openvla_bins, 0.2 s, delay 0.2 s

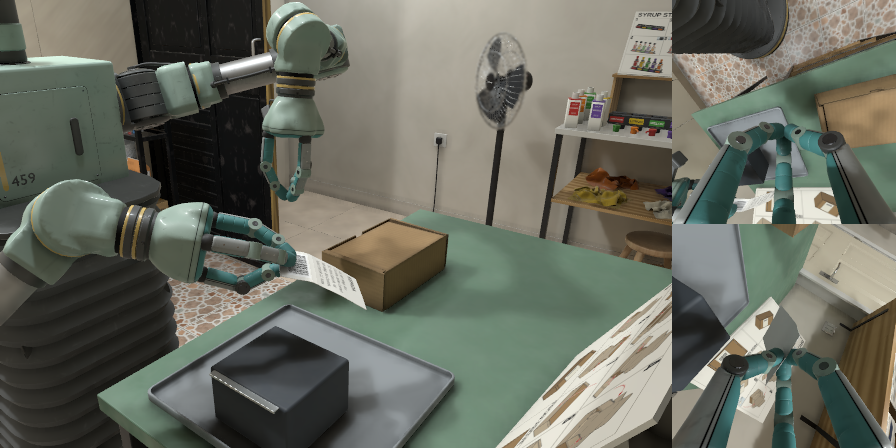R -63 42 618, 96 19 22, 26 -91 -34, 0, tips 0 -9 146, 5 3 147, -6 3 146. L -74 -52 836, -8 96 26, 46 -20 87, 0, tips 0 8 146, 7 -3 147, -6 -3 147. Base. Camera 454, 1 -93 -38

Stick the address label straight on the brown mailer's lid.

134 125 143 127 149 139 5 128 128 128 128 128 128 128 128 128 128 128 129 128 128 128 0 128 128 128 128 128 128 128 128 128 128 128 128
